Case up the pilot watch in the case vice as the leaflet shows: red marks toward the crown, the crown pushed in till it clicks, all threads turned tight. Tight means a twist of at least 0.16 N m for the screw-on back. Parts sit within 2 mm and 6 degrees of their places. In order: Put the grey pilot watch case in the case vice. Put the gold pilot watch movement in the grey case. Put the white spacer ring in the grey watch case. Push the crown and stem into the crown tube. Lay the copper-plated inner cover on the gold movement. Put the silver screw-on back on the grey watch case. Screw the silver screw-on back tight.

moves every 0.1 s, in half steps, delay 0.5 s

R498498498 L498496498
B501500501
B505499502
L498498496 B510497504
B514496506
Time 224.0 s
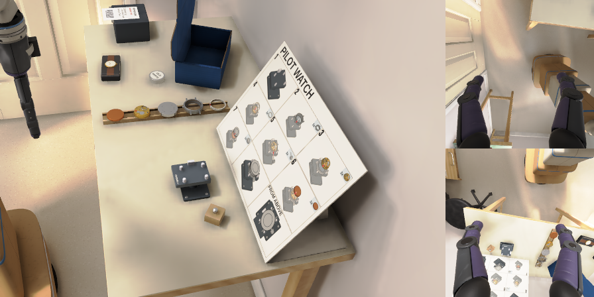C545 R422640411500600500460500592126t500426646i500574647e405550363 L365652592500600500540500408126t500575646i500426647e316565576

B519495507
B524494509
B529493511
B532492513
B535491514
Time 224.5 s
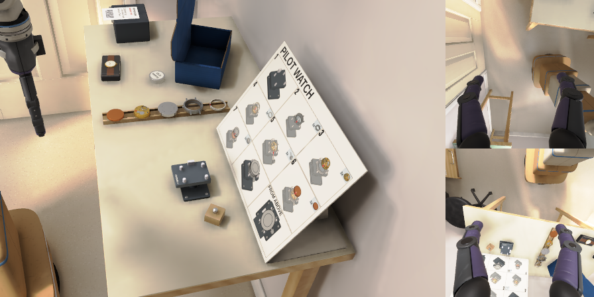C545 R424640412500600500460500592126t500426646i500574647e407550364 L366652593500600500540500408126t500575646i500426647e318565576

B538491515
B540490516
B542489517
B545489518
B545489518
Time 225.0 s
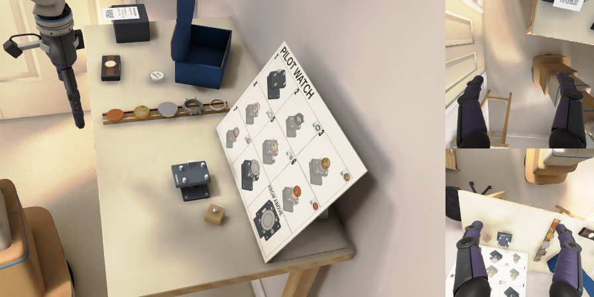C545 R441640419500600500456500590126t500426646i500574647e424550370 L376652598500600500544500410126t500575646i500426647e327565578

B545489518
B544489517
B543489517
B542490517
B539491515
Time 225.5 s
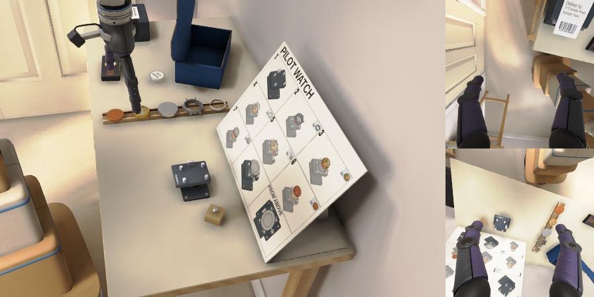C545 R462640430500600500451500587126t500426646i500574647e450550381 L387652605500600500549500413126t500575646i500426647e340565583

B538491515
B533491513
B530492512
B527493511
B522495509
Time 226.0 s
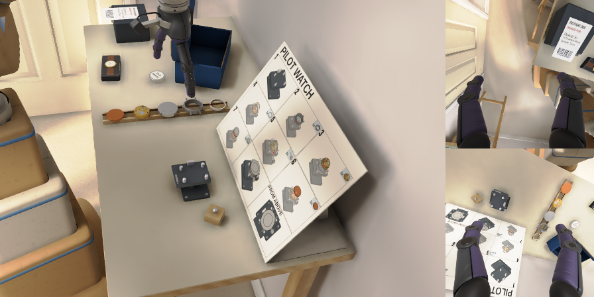C545 R486640444500600500446500584126t500426646i500574647e476550394 L400652614500600500554500416126t500575646i500426647e354565589

B517496507
B512497505
B507498503
hold
hold
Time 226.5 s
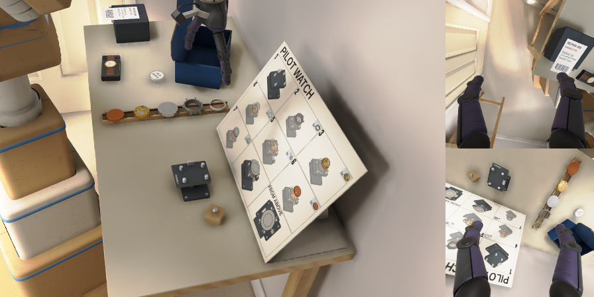C545 R504640457500600500441500581126t500426646i500574647e496550405 L410652622500600500559500419126t500575646i500426647e364565595

hold
hold
hold
hold
hold
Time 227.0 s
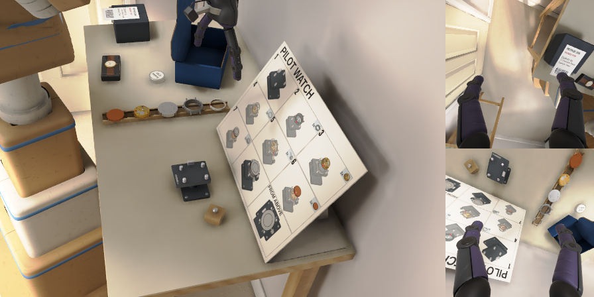C545 R509640460500600500440500580126t500426646i500574647e503550409 L412652624500600500560500420126t500575646i500426647e368565596

hold
R495510505500504500500t500502500i500498500
R490526515500510500500t500512500i500488500
R487542528500526500500
R484554536500544500500t500510499i500490499
R479566543502558500500t500507499i500490499
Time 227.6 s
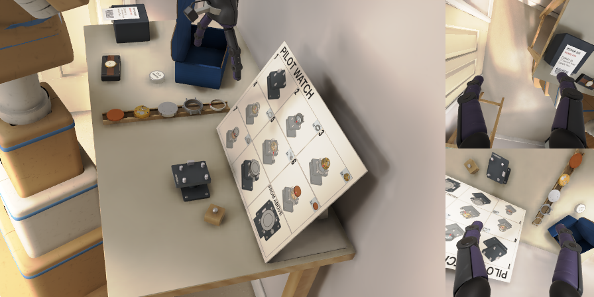C545 R509640460500600500440500580126t500426646i500574647e503550410 L412652624500600500560500420126t500575646i500426647e368565596

R476578549502568498500t500506500i500489500
R474580552502572498500t500505500i500488500
R474578552502572500500t500506500i500488500e499560569
R476578549502570500500t500507500i500489500
R480572545502564498500t500508500i500495500
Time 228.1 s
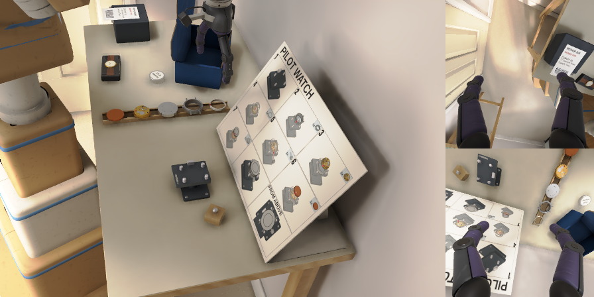C545 R507647464499600499452501588109t500437646i500562647e505555417 L412652624500600500560500420126t500575646i500426647e368565596

R481568541502560498500t500508500i500496500
R483560537502554500500t500508500
R486556530502548500500t500499501i500494500
R489548524504540498500t500509500i500478497
R492542515502532498500t500504500i500494500
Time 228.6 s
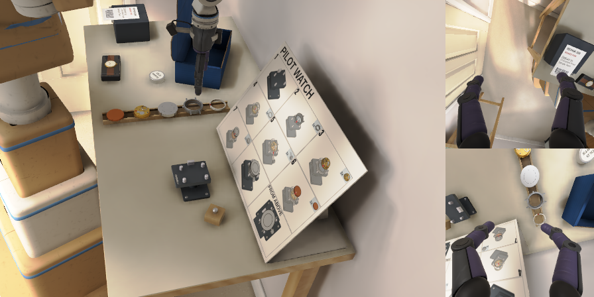C545 R501667478499600499511501599082t500447646i500546646e505570434 L412652624500600500560500420126t500575646i500426647e368565596

R495536509502526500500t500517498i500485497
R496528502502516500500t500499500i500512501
R498520498502508498500
hold
R500502498
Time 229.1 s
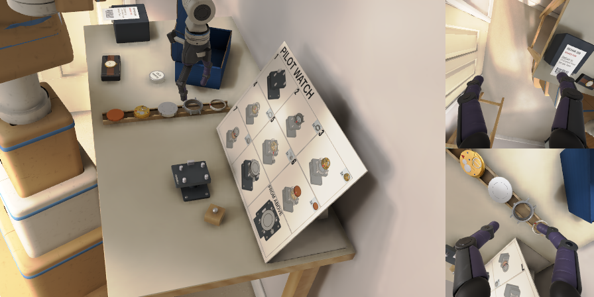C545 R497685488499600499557501582067t500455646i500538647e502585445 L412652624500600500560500420126t500575646i500426647e368565596

hold
hold
hold
hold
hold
